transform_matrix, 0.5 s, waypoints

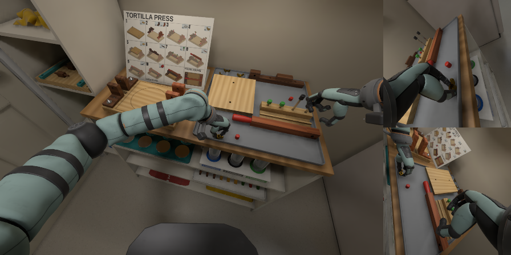R 430 -339 176, 0 0 -100, 94 34 0, 14, tips 14 21 90, 14 58 92, 5 37 62. L 475 -97 17, 0 0 -100, -31 95 0, 3, tips 13 -28 104, 13 -51 105, 5 -37 59. Base. Camera 147 -1 496, 60 1 -80, 1 -100 0
right matrix: -0.341 0.940 0.001 0.430 0.940 0.341 0.001 -0.339 0.000 0.001 -1.000 0.176; gripper: 0.014; thumb: 0.014 0.021 0.090; index: 0.014 0.058 0.092; middle: 0.005 0.037 0.062
left matrix: -0.951 -0.311 0.000 0.475 -0.311 0.951 -0.001 -0.097 0.000 -0.001 -1.000 0.017; gripper: 0.003; thumb: 0.013 -0.028 0.104; index: 0.013 -0.051 0.105; middle: 0.005 -0.037 0.059
base: 0.000 0.000 0.000

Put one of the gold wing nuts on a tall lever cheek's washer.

right matrix: -0.341 0.940 0.001 0.430 0.940 0.341 -0.001 -0.339 -0.001 0.001 -1.000 0.176; index: 0.014 0.058 0.091; middle: 0.005 0.037 0.061
left matrix: -0.956 -0.294 -0.001 0.477 -0.294 0.956 0.000 -0.092 0.001 0.001 -1.000 0.042; gripper: 0.000; thumb: 0.013 -0.033 0.103; index: 0.013 -0.047 0.104; middle: 0.005 -0.037 0.056
